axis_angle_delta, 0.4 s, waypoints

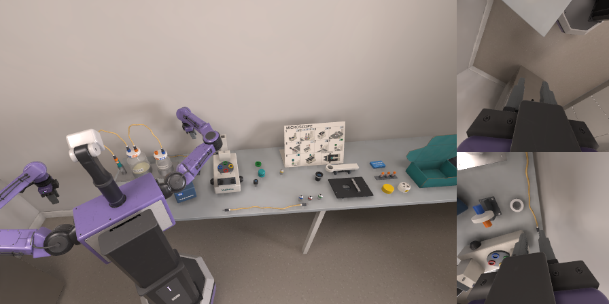R 501 -548 234, 6 -20 -98, 84 -52 15, 25. L 431 300 279, 2 14 -99, -100 9 -1, 34. Base. Camera -663 -126 1185, 63 -37 -68, -56 -83 -6

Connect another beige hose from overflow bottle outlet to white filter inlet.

right position: -2.2 -11.5 -12.7; rotation: -0.32 -0.29 -0.90 0.4
left position: -2.7 -2.5 -9.1; rotation: -0.05 0.07 1.00 4.5
base: 0.0 0.0 0.0
